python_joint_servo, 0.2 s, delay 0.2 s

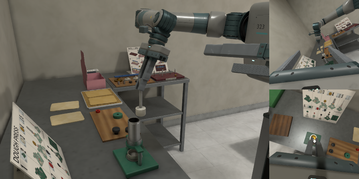R joints 96 43 -92 127 70 -83 -104, 587 -157 327, 42 7 -90, 17 -99 0, 11. L joints 24 28 11 132 -79 77 -45, 489 152 477, 28 -96 -7, -87 -22 -44, 128. Torso joints 836. Base. Camera 885 560 583, -34 -88 -33, -93 36 -1
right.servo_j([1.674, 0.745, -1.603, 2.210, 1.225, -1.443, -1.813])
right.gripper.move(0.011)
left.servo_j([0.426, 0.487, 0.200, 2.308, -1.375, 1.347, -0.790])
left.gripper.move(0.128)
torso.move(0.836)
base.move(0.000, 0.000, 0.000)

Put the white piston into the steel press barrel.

right.servo_j([1.654, 0.714, -1.609, 2.118, 1.204, -1.415, -1.869])
right.gripper.move(0.000)
left.servo_j([0.426, 0.487, 0.200, 2.309, -1.375, 1.347, -0.789])
